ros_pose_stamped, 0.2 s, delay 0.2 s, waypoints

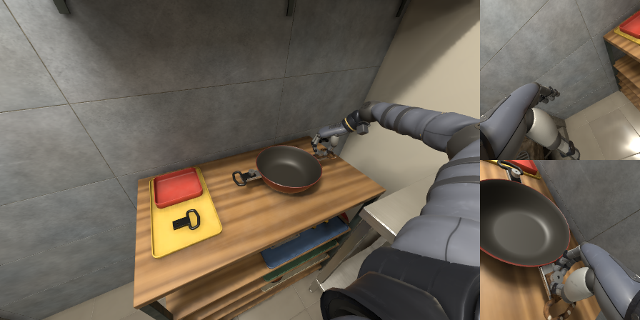R 495 -614 95, 0 0 -100, 82 57 0, 17, tips 15 31 125, 24 63 125, 7 63 125, -10 43 56, -22 41 51. L 351 447 257, 0 0 -100, -100 0 0, 96, tips 15 12 123, 21 -106 124, 4 -106 125, -13 -107 122, -28 -104 102. Base. Head -27 39. Camera 127 -39 528, 69 -35 -63, -45 -89 0
right_pose: {position: {x: 0.4951, y: -0.6144, z: 0.0950}, orientation: {x: -0.462, y: -0.887, z: 0.001, w: 0.001}}
right_gripper: {position: 0.0166}
right_thumb: {thumb_x: 0.0155, thumb_y: 0.0310, thumb_z: 0.1247}
right_index: {index_x: 0.0237, index_y: 0.0626, index_z: 0.1249}
right_middle: {middle_x: 0.0066, middle_y: 0.0626, middle_z: 0.1251}
right_ring: {ring_x: -0.0101, ring_y: 0.0434, ring_z: 0.0557}
right_little: {little_x: -0.0220, little_y: 0.0415, little_z: 0.0507}
left_pose: {position: {x: 0.3512, y: 0.4467, z: 0.2567}, orientation: {x: 0.707, y: -0.707, z: 0.000, w: 0.000}}
left_gripper: {position: 0.0960}
left_thumb: {thumb_x: 0.0150, thumb_y: 0.0120, thumb_z: 0.1231}
left_index: {index_x: 0.0211, index_y: -0.1057, index_z: 0.1242}
left_middle: {middle_x: 0.0040, middle_y: -0.1062, middle_z: 0.1253}
left_ring: {ring_x: -0.0126, ring_y: -0.1069, ring_z: 0.1215}
left_little: {little_x: -0.0282, little_y: -0.1044, little_z: 0.1022}
base: {forward: 0.0000, left: 0.0000, turn_left: 0.000}
head: {pan: -0.470, tilt: 0.681}

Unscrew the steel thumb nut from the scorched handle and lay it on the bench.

right_pose: {position: {x: 0.4953, y: -0.6130, z: 0.0951}, orientation: {x: -0.620, y: -0.785, z: 0.002, w: 0.002}}
right_gripper: {position: 0.0260}
right_thumb: {thumb_x: 0.0152, thumb_y: 0.0255, thumb_z: 0.1239}
right_index: {index_x: 0.0238, index_y: 0.0691, index_z: 0.1249}
right_middle: {middle_x: 0.0066, middle_y: 0.0696, middle_z: 0.1245}
right_ring: {ring_x: -0.0101, ring_y: 0.0430, ring_z: 0.0566}
right_little: {little_x: -0.0217, little_y: 0.0415, little_z: 0.0506}
left_pose: {position: {x: 0.3511, y: 0.4470, z: 0.2567}, orientation: {x: 0.707, y: -0.707, z: 0.000, w: 0.001}}
base: {forward: 0.0002, left: 0.0000, turn_left: 0.000}
